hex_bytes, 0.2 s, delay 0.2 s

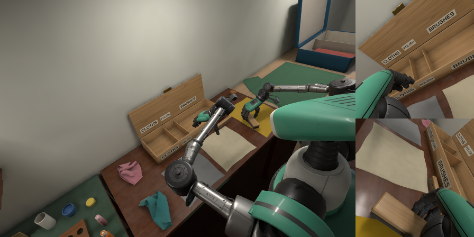R 351 834 887, 0 100 0, -97 0 -23, 36, tips 15 23 124, 21 73 125, 4 74 125, -12 73 122, -28 72 109. L 54 653 660, 0 100 0, 72 0 -69, 96, tips 15 12 123, 21 -106 124, 4 -106 125, -13 -107 122, -28 -104 102. Base. Camera 1692, -10 65 75, 99 15 0

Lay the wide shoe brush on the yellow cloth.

7887678077E78089EBC7C800800800800800800800800800800800800800800800800800800800800800000800800800800800800800800800800800800800800800800800800
